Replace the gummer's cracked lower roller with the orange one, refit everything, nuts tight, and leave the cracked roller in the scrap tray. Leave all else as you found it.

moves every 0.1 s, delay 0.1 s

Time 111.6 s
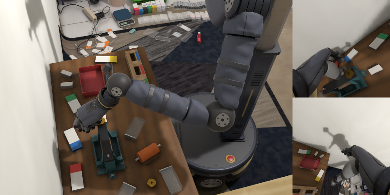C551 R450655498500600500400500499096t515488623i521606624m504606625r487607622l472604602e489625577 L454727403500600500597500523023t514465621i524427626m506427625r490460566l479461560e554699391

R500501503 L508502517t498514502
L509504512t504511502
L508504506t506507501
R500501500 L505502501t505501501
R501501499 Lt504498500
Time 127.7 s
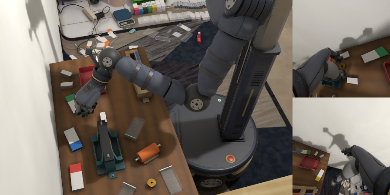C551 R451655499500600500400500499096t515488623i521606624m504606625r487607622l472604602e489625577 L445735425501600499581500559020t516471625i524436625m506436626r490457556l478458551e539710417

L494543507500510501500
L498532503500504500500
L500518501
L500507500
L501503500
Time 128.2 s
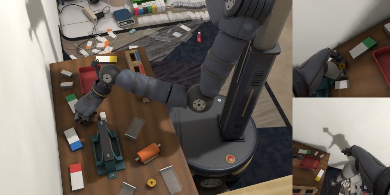C551 R450655499500600500400500499096t515488623i521606624m504606625r487607622l472604602e489625577 L442751428500600499588500547020t516471625i524436625m506436626r490457556l478458551e542711417

hold
L500501500
Lt501489497i499505498m500505498
Lt500496499i499502499m500502499
Lt500501500i500499500m500499500
Lt500502500i500498500m500498500
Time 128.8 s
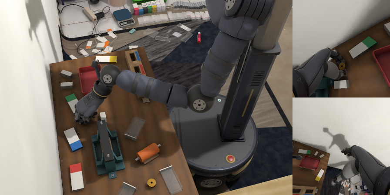C551 R450655499500600500400500499096t515488623i521606624m504606625r487607622l472604602e489625577 L442751428500600499588500547021t516472625i524436625m506435626r490457556l478458551e542711418

Lt500503500i500497500m500497500
Lt500504500i500496500m500496500
Li500496500r500500503l500502504
Lt499501500r500501504l500501503
Lr500502507l501502506
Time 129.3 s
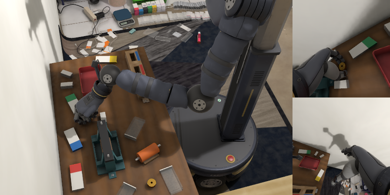C551 R450655499500600500400500499096t515488623i521606624m504606625r487607622l472604602e489625577 L442751428500600499588500547031t516477625i524431625m506430626r490458558l478459553e542711418

Li499500500r500501504l501500503
L500499500t500503499i499497500m500497499r500500503l500500503
L500488500r500500502l500500502
L500475499t500503500m500497500
L502460496500501500500r500500502
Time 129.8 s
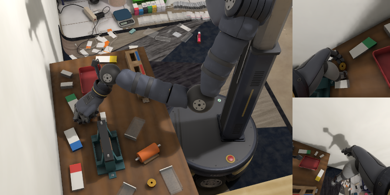C551 R450655499500600500400500499096t515488623i521606624m504606625r487607622l472604602e489625577 L442747428500600499588500547036t515479624i523427625m506428625r490459564l478460558e541711417

L506451490500503500500r500500502l501500501
L513453478501505500500
L519462467501506500500r500501501l500501501
L524474458500508500500e521485461
L527486452500509500500
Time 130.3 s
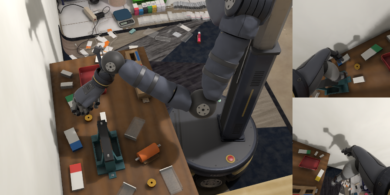C551 R450655499500600500400500499096t515488623i521606624m504606625r487607622l472604602e489625577 L449724417499600500592501540038t515480625i523427625m506427625r490460566l479461559e546705403

L528497450500510500500
L527505453500509500500
L520517466500506499500
L512527480500504499500t500496500i500503500m500503500
L505524491500502500500t500494499i500502500m500503499r500500499
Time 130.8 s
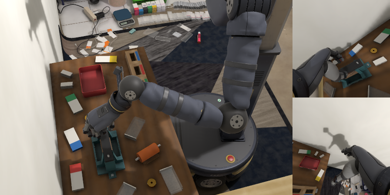C551 R451654499500600500400500499096t515488623i521606624m504606625r487607622l472604602e489625577 L462726394500600500597500526038t515480625i523427625m506427625r490460566l478461560e563699390

L501515497t500496500i500502500m500503500r499500500
L500507500t500496500i500504500m500505500
L500503501t500497500
Lt500496500i500504500m500505500
Lt500501500i500505500m501500500r501500500
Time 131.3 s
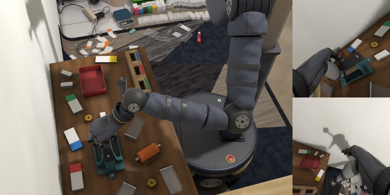C551 R450655499500600500400500499096t515488623i521606624m504606625r487607622l472604602e489625577 L463732393500600500597500524027t515474624i523432625m506432625r489460566l478461560e565700391

Lt500499500i500501500m500501500
Lt500491498i500503499m500504498r500500499l501500499
Lt501482495i499506498m499508497r500500497l501500497
Lt502479493i499508497m499509496
Lt502481494i499509498r500500497l501499497
Lt502481494m500510496r500500497l501499497
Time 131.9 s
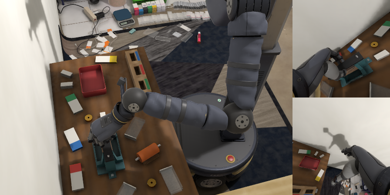C551 R450655499500600500400500499096t515488623i521606624m504606625r487607622l472604602e489625577 L463732393500600500597500525023t515472624i523433625m506433625r490460563l479461557e565700391

Li499510498r500500497
Li499510497r500500497l500500498
L500499500r500500497l500500498
L500492500
L500484500
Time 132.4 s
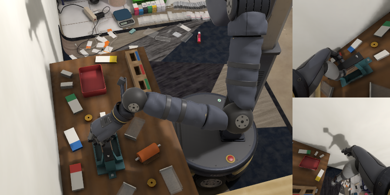C551 R450655499500600500400500499096t515488623i521606624m504606625r487607622l472604602e489625577 L463730393500600500597500525023t515472624i524434625m506434625r490460559l479460553e565700390

L500479500r500499498l500499499
L500478503
L502479517500503500500
L504482532500505500500r499499499l500499499
L506497545500506500500
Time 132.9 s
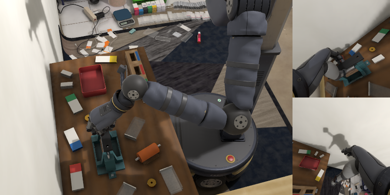C551 R450655499500600500400500499096t515488623i521606624m504606625r487607622l472604602e489625577 L463719400499600500598501521023t515472624i524434625m506434625r490459557l478459552e562698389

L506512552500507499500
L506519555501508499500r500498499
L506520554501508500500
L506522553500507500500
L506526551500507500500
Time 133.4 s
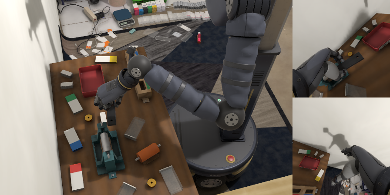C551 R450655499500600500400500499096t515488623i521606624m504606625r487607622l472604602e489625577 L467728429500600500600500507023t515472624i524434625m506434625r490457556l478458551e560706399

L506534545500507500500
L505542536501505500500
L503543522501503501500
L502539510
L501527503500501500500
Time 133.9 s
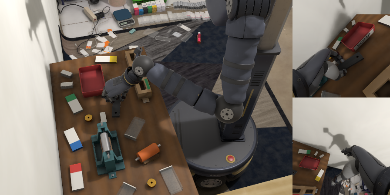C551 R450655499500600500400500499096t515488623i521606624m504606625r487607622l472604602e489625577 L469746445500600500600500499023t515472624i524434625m506434625r490457556l478458551e563711407

L500515501
L500506500
L500502500
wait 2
L500501500t501490498i499505499m500505499
Lt500501500i500501500m500501500
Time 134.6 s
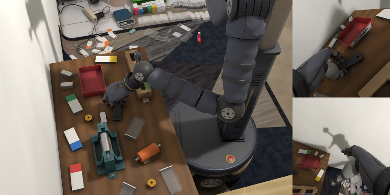C551 R450655499500600500400500499096t515488623i521606624m504606625r487607622l472604602e489625577 L469752446500600500600500499023t515472624i524434625m506434625r490457556l478458551e565712409

Lt500501500i500498500m500499500
Lt500502500i500497500m500497500
hold
hold
L500494500t500502500i500498500m500498500
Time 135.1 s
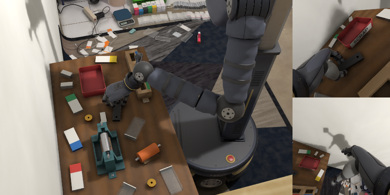C551 R450655499500600500400500499096t515488623i521606624m504606625r487607622l472604602e489625577 L469752446500600500600500499029t515475624i524430625m507431625r490457556l478458551e565712409

L500481500
L499466497500499500500t500503500m500498500r500501502l501502502
L499452492i500499500r500502506l501502506
L498450479500497500500r500501505l500501504
L496458464500495500500r500501503l500501503
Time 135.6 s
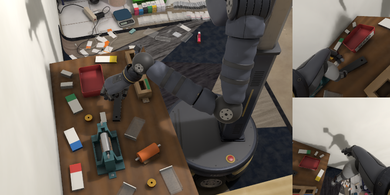C551 R450655499500600500400500499096t515488623i521606624m504606625r487607622l472604602e489625577 L468734443500600500600500500034t515478624i524428625m507428625r490459560l479460555e560709404

L494471452500493500500r500502503l500500502
L493483445500492500500r500502503
L494491442500492499500r500501503l500500502
L493494441500492499500
L493503442500492500500r500499502l500500502
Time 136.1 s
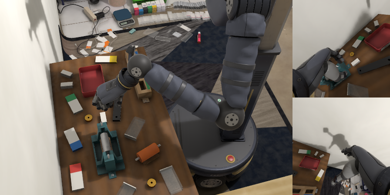C551 R450655499500600500400500499096t515488623i521606624m504606625r487607622l472604602e489625577 L465722415500600501599500514035t515478624i524428625m507428625r490461564l478461558e561702393

L494516446500492500500
L495528458499494500500l501500501
L497536475499496501500
L499533490t500498500i500501500m500501500
L500523498t501492499i499504499m500504499r500500499l500500499
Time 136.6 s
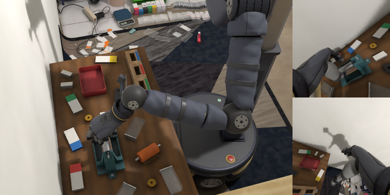C551 R450655499500600500400500499096t515488623i521606624m504606625r487607622l472604602e489625577 L463734393500600501597500525035t515478624i524428625m507428625r490460566l479461560e565701392

L500512501t500496500i500505500m500505500r500500501l500501500
Lt500497500i500504500m500505500l500500501
Lt499498500i500503500m500504500r500500501l500500501
Lt499500500i500504500m500505500
Lt500502500i500504500m499500500
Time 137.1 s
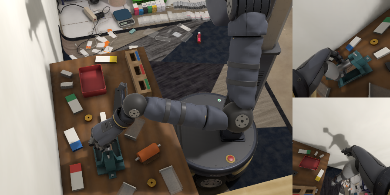C551 R450655499500600500400500499096t515488623i521606624m504606625r487607622l472604602e489625577 L462738393500600500597500525025t515473624i524433625m507434625r490460567l479461560e566702393

L500501500t500498500i500501500m500501500l500500499
Lt501489498i499503499m500505498r500500498l500500498
Lt501482495i499507497m500509496r500500497l501500497
Lt502481494i499509497m499509496r500500497
Lt502481494i499510497m499510496r500500497l501499497
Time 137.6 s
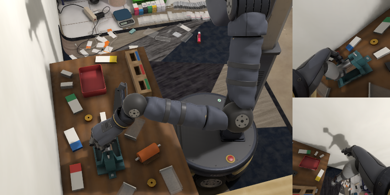C551 R451655499500600500400500499096t515488623i521606624m504606625r487607622l472604602e489625577 L463738393500600500597500525022t515472624i523435625m507435625r490460564l479461558e566702393

Lr500500497
Lr500500497l500500498
Lr500500497l500500498
L500496500
L500489500t501481494r500499497l500499498
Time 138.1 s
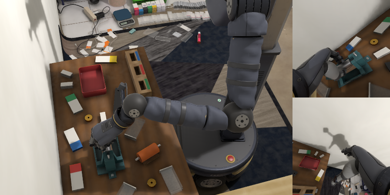C551 R450655499500600500400500499096t515488623i521606624m504606625r487607622l472604602e489625577 L463737393500600500597500525021t515471624i524435625m506435625r490460560l479460554e566702392

L500481500
L500477500
L500470498500499500500r499499498l500499498
L499462494
L497463481500496500500
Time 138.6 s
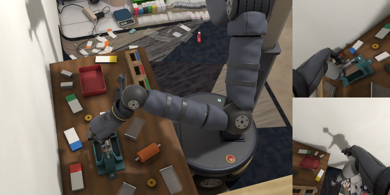C551 R450655499500600500400500499096t515488623i521606624m504606625r487607622l472604602e489625577 L462723391500600500597500526021t515472624i523435625m506435625r490459556l478459551e563698388

L495475465500492500500r500498499
L494492454500490500500
L493509450500490500500
L494523453500490500500
L494533458500491500500
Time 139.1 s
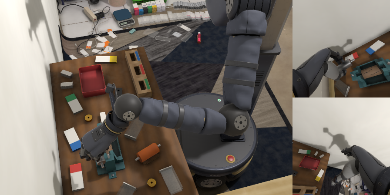C551 R450655498500600500400500499096t515488623i521606624m504606625r487607622l472604602e489625577 L459721368500600501591500542021t515472624i523435625m506435625r490457556l478458551e559694385

L496542467499493500500
L497549479499495500500
L499549489499497500500
L500542496
L500531500
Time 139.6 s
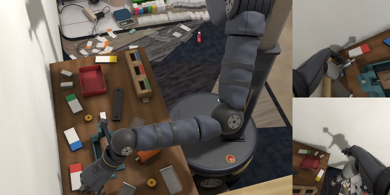C551 R450655499500600500400500499096t515488623i521606624m504606625r487607622l472604602e489625577 L458745357501600500587499549021t515472624i523435625m506435625r490457556l478458551e556698390

L500519502
L500508501
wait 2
L500502501t501486496i499507498m500508497
Lt500495499i500502499m500503499
Lt500501500i500499500m500499500
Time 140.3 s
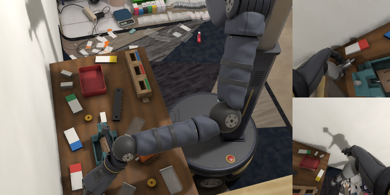C551 R450655499500600500400500499096t515488623i521606624m504606625r487607622l472604602e489625577 L457750357500600500587500549022t515472624i523435625m506435625r490457556l478458551e556699391

L501502500t500502500i500498500m500498500
Lt500502500i500498500m500497500
Li500498500
L500499500t500504500i500496500m500496500
L500489500t500509500i500491500m500491500r500501502l500501501
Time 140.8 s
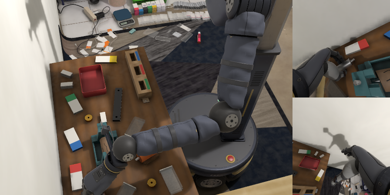C551 R450655499500600500400500499096t515488623i521606624m504606625r487607622l472604602e489625577 L458751357500600500587500549027t515474624i524433625m506432625r490457556l478458551e556700391

L500477501r500502506l500502505
L500463503r500502505
L501453508500501500500i500498500r500502504
L503453520498504499500r500502503l501501503
L504460532497507498500r500501503l501501503
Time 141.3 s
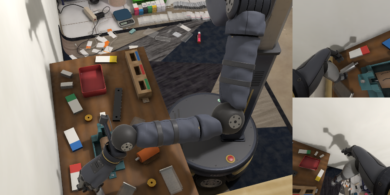C551 R450655499500600500400500499096t515488623i521606624m504606625r487607622l472604602e489625577 L458732360500600499588500548045t514483624i524424625m507423625r490460562l478461556e558696387

L505473543496509497500
L506485549495511497500r500500502
L507500551495511497500r500500502l500499501
L507514548495510498500
L505531537496508499500r500499501
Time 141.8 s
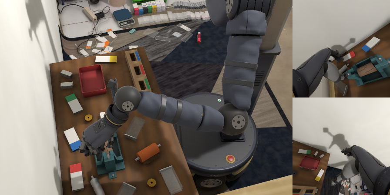C551 R450655499500600500400500499096t515488623i521606624m504606625r487607622l472604602e489625577 L461722382503599490594500533045t515483624i524423625m507423625r490461565l479461559e560696387

L503544524498505499500
L501544511
L500537503t500497500i500502500m500503500
L500524500t501495500m500502500
L501514500t500498500m500502500
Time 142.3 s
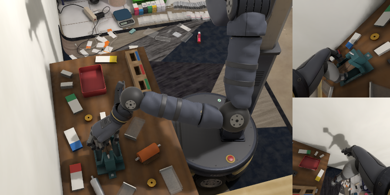C551 R450655499500600500400500499096t515488623i521606624m504606625r487607622l472604602e489625577 L463743393504599486597499525043t515482624i524424625m506425625r490460566l478461559e564703394

Lt501494499i500502500m500503499r500500499
L500502500t500501500i500501500m500501500r499500500
Lt500501500r500500501
Lt500498501i500504501m500504501r500500501
L500501500
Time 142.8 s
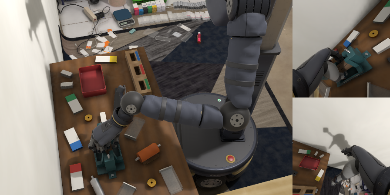C551 R450655499500600500400500499096t515488623i521606624m504606625r487607622l472604602e489625577 L463745393504599486597499525038t515480624i524426625m506426625r490460566l478461559e564703395

Lt500496500i500504500m500505500
Lt500499499i500502499m500501499
Lt500491498i500505499m500504498r500500498
Lt501484496i499508498m499508497r500500497l501500497
Lt502479495i499510498m499510497
Lr500500497
Li499510498r500500497l501500498
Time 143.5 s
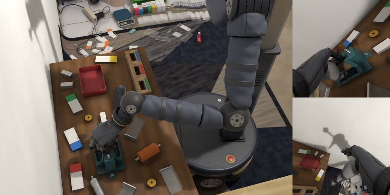C551 R450655499500600500400500499096t515488623i521606624m504606625r487607622l472604602e489625577 L463745393504599486597500525031t515476624i524430625m506430625r490460564l479461557e564703395

Lm500510497r500500497l500500498
Lr500500497l500500498
Lr500500497l500500498
hold
L500495500r500499498l500499498
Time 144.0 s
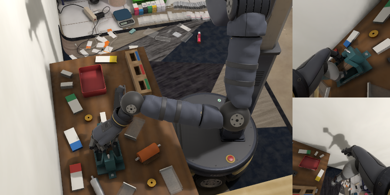C551 R450655499500600500400500499096t515488623i521606624m504606625r487607622l472604602e489625577 L463745393504599486597500525030t515476624i524430625m506430625r490460559l479460554e564703395

L500485500
L500475500
L500471500r500499499l500499499
L500467500
L500464500
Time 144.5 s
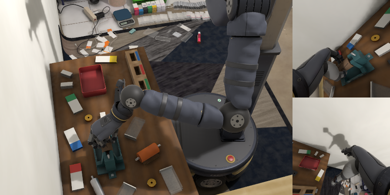C551 R450655499500600500400500499096t515488623i521606624m504606625r487607622l472604602e489625577 L463734393504599486597500525030t515475624i524430625m506430625r490459557l478459552e562700391

L500459502500501500500r499499499l500499499
L499450506
L496453518500503500500
L492469536500506500500
L489490549500507500500
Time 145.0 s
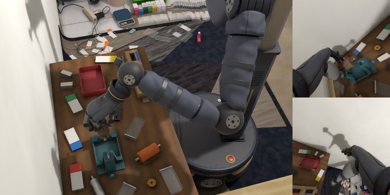C551 R451655499500600500400500499096t515488623i521606624m504606625r487607622l472604602e489625577 L461710398503599486598500522030t515476624i524430625m506430625r490458556l478458551e552696389

L487508554500508500500
L487519555500509500500
L488522554500508500500
L488523554500508500500
L488523555501509500500
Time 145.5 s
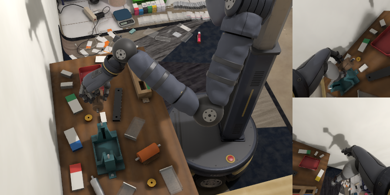C551 R450655499500600500400500499096t515488623i521606624m504606625r487607622l472604602e489625577 L455715425502599485600500508030t515476624i524430625m506430625r490458556l478458551e543701399

L488522555501509501500
L488522554500508501500
L488522554500508500500
L488523554500509500500
L489521549500508501500e485502526
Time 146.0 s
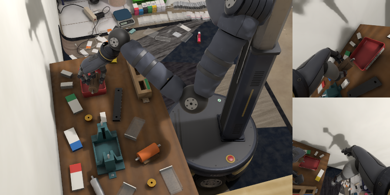C551 R450655499500600500400500499096t515488623i521606624m504606625r487607622l472604602e489625577 L448728458499599485600499491030t515476624i524430625m506430625r490458556l478458551e533708419

L491519542501506501500
L494516529501504500500
L498513514500503500500
L499508504
hold
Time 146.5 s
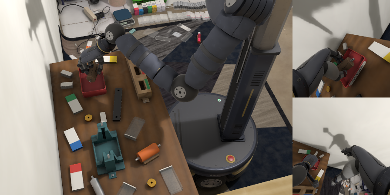C551 R450655499500600500400500499096t515488623i521606624m504606625r487607622l472604602e489625577 L444737474497599485598500482030t515476624i524430625m506430625r490458556l478458551e530708427

hold
L500501500
hold
L500505500
L500512501
L499518502
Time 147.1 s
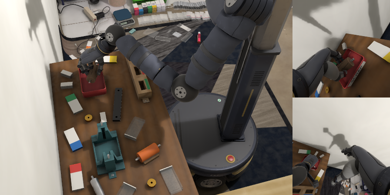C551 R450655499500600500400500499096t515488623i521606624m504606625r487607622l472604602e489625577 L444739474497599485598500482030t515476624i524430625m506430625r490458556l478458551e530709427

L499520502
L499518501
L499512501
L500506500
hold
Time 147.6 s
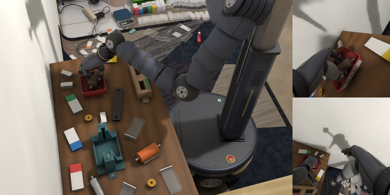C551 R450655499500600500400500499096t515488623i521606624m504606625r487607622l472604602e489625577 L443747475497599485598500481030t515476624i524430625m506430625r490458556l478458551e532710428

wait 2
L500502500t500490498i499506499m500505499
Lt500499500i500501500m500501500
Lt500501500i500498500m500499500
Lt500502500i500497500m500497500
Lt500503500i500496500m500496500
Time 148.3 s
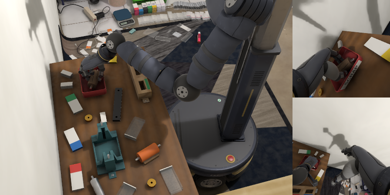C551 R451655499500600500400500499096t515488623i521606624m504606625r487607622l472604602e489625577 L443747475497599485598500482034t515478624i524428626m506429625r490458556l478458551e532710428

hold
Li500499500m500499500
hold
L500494499500499500500t500504500i500497500m500497500r500501502l500501501
L501483499r500502506l501503503
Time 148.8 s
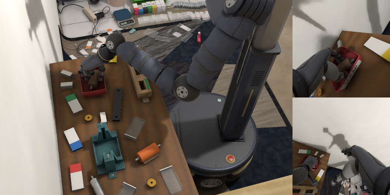C551 R450655499500600500400500499096t515488623i521606624m504606625r487607622l472604602e489625577 L443747475497599485598500482039t515480624i524425626m506426626r490458556l478458551e532710428

L504471494501495500500i500498500r500501506l501502506
L509462485500489500500l501501504
L515466476500482500500r500500502l500500502
L520480469500475500500r500500502l500500502
L523494464500471499500r500500502
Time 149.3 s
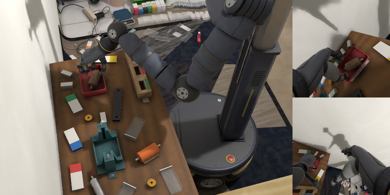C551 R450655499500600500400500499096t515488623i521606624m504606625r487607622l472604602e489625577 L447732469499599486600501498046t515484624i524423626m506423626r490459563l478460556e532710427

L524501462500470499500r500500502e514506497
L524504462499469499500r500500502l500500502e514505497
L524505462499469499500e514505499
L524506462500469500500
L524506461500469500500l501500501
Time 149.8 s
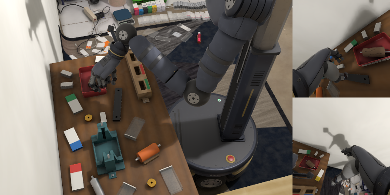C551 R450655499500600500400500499096t515488623i521606624m504606625r487607622l472604602e489625577 L462731447508599489583500556046t515484624i524423626m506423626r490460566l478460559e543714425

L525505461499470499500
L525505461499470499500e511505506
L523505462500469499500e513509523
L524505462500469499500e513510539
L525506462499470499500e509507541
